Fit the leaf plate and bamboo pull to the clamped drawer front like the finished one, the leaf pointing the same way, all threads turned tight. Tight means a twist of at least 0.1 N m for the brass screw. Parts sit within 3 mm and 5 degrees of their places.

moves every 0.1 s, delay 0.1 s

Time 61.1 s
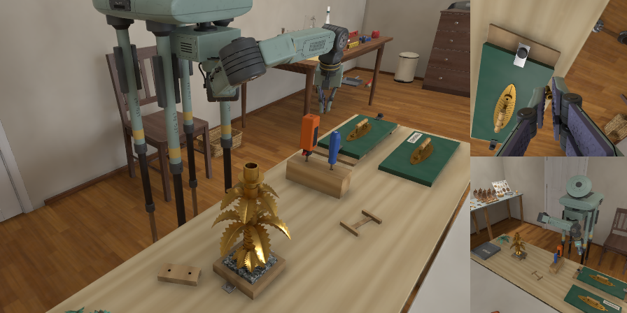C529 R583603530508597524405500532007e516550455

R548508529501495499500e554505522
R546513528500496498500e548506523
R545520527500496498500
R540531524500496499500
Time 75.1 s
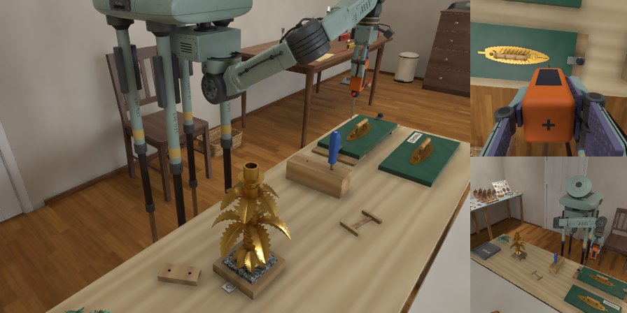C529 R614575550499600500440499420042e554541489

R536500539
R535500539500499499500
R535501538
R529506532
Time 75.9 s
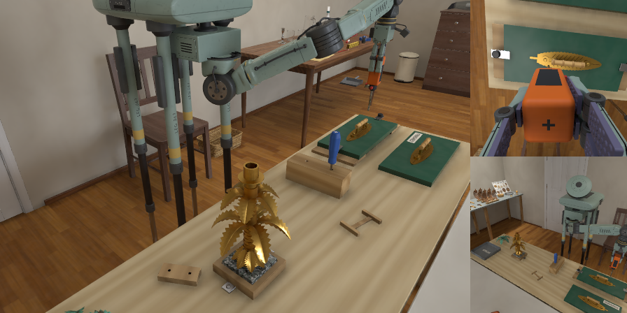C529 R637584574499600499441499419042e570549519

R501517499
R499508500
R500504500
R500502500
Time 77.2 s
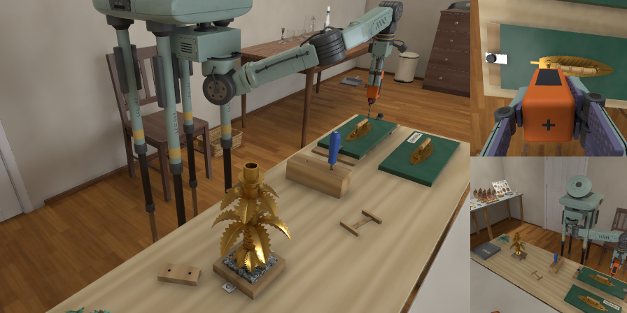C529 R638594575499600499441499419042e571552517

hold
hold
R499501500
R499504500
R500506500
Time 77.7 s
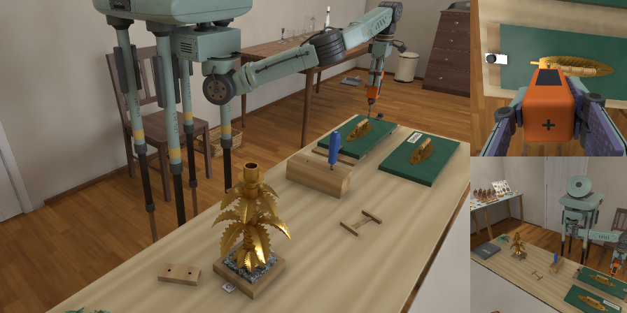C529 R637594575500600499441499419042e571552517

hold
R501507500
hold
hold
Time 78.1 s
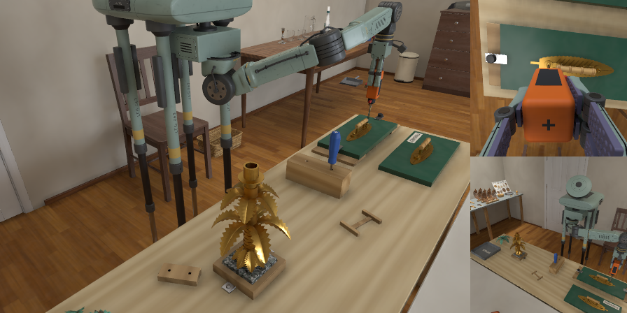C529 R637594575500600499441499419042e571552517

hold
hold
hold
hold
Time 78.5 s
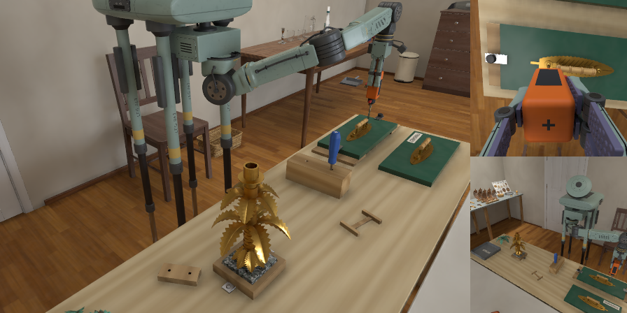C529 R637594575500600499441499419042e571552517

hold
hold
hold
R500506499
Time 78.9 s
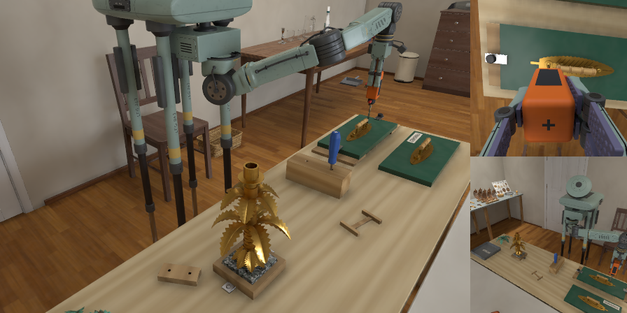C529 R637594575500600499441499419042e571552517

hold
hold
R501506500
R501507500
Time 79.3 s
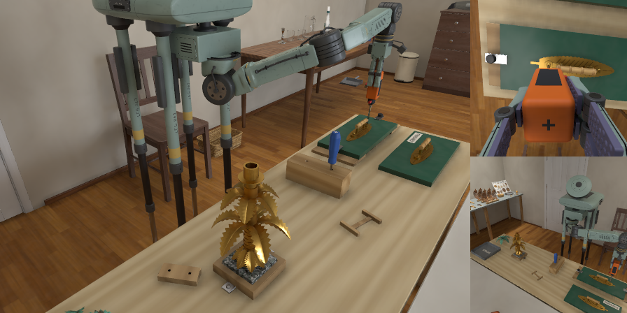C529 R637594575500600499441499419042e571552517

hold
hold
hold
hold
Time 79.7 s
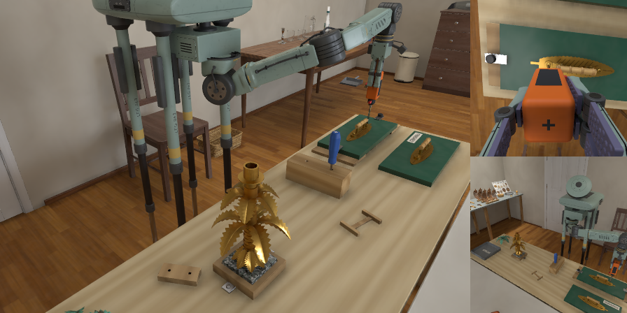C529 R637594575500600499441499419042e571552517

hold
hold
hold
R500506500
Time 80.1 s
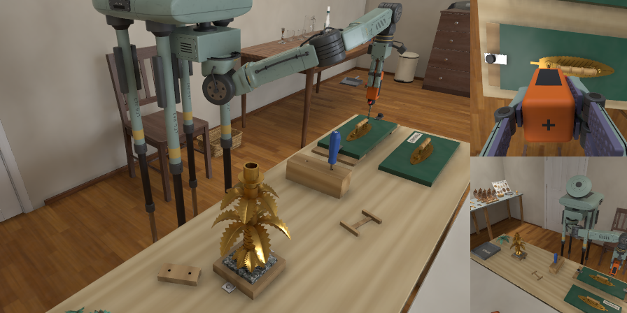C529 R637595575500600499441499419042e571552517

R500507500
hold
hold
hold
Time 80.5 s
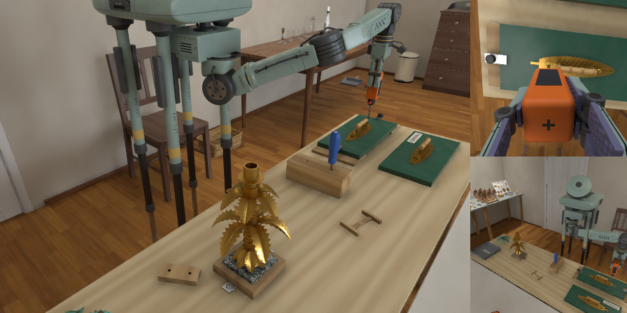C529 R637595575500600499441499419042e571552517

hold
hold
hold
hold
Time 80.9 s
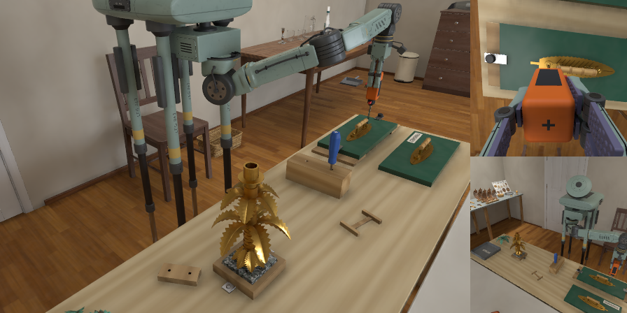C529 R637595575500600499442499419042e571552517

R501507499
hold
hold
hold
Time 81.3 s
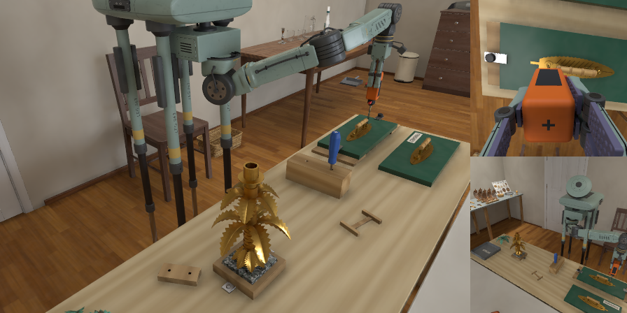C529 R637595575500600499443499418042e571552517

R500506500
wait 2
R501504499500498501500
R501501499500496501500
R500493499500496500500
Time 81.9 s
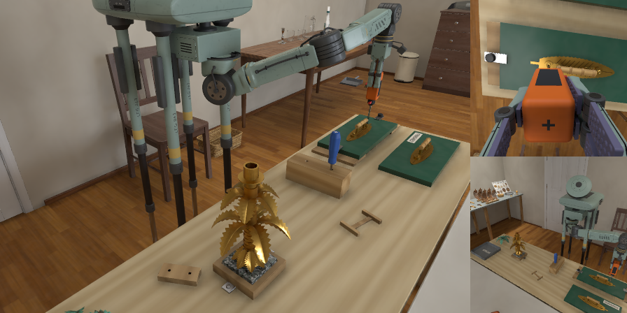C529 R638595575500600499444499417042e571553517

R499483500500498500500
R499470499
R498463499
R494470493500501500500
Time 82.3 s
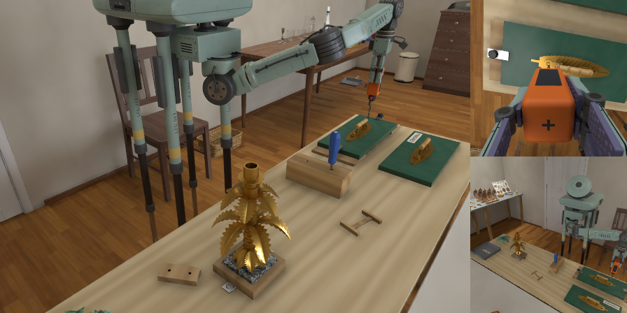C529 R637586574499600500446499416042e570548520

R488482486
R480493476500502500500
R474499470501503500500
R470503466501503501500
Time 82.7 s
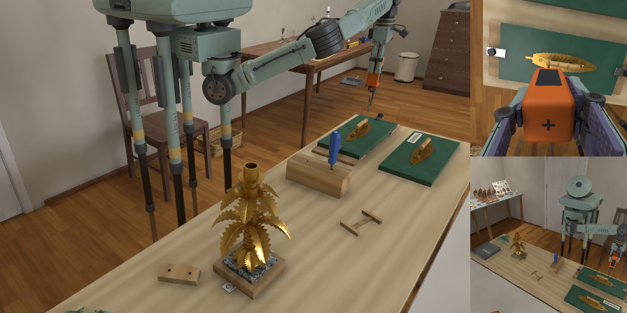C529 R631580567500600499444500417042e565544507

R468504464500503501500
R474504470500502501500
R480506478500502501500
R488516486
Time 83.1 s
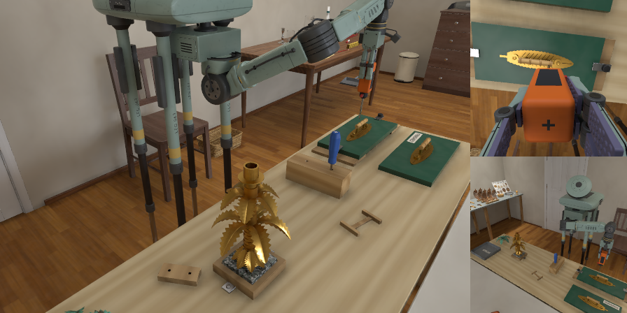C529 R619582553500600500441500419042e556543490

R494524493
R498522498
R500514500
R500507500
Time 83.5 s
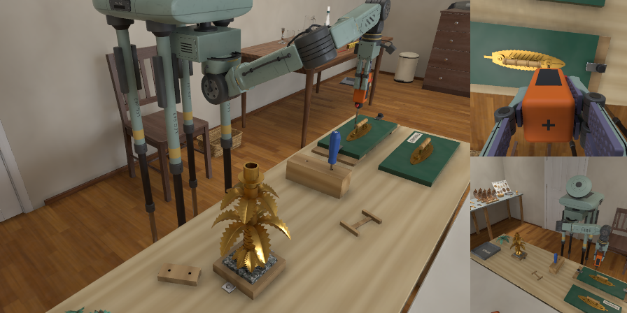C529 R616591550499600500440500420042e555547486

R500504500
hold
R499500500
hold
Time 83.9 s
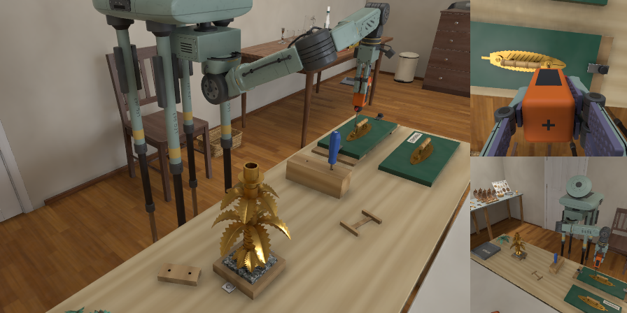C529 R616593550499600500440500420042e555547486

R500499500
hold
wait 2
R500500501
R500502501
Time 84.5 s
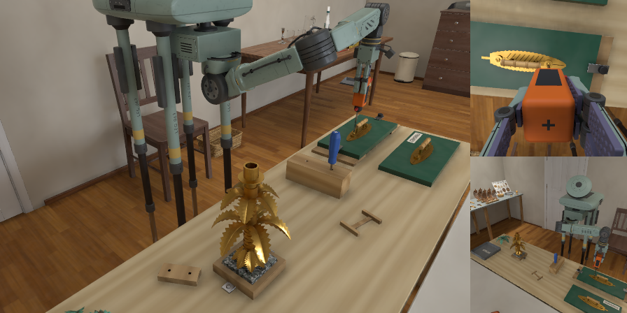C529 R616593550499600500440500420042e555547486

R500502501
R500501501
R499500500
hold
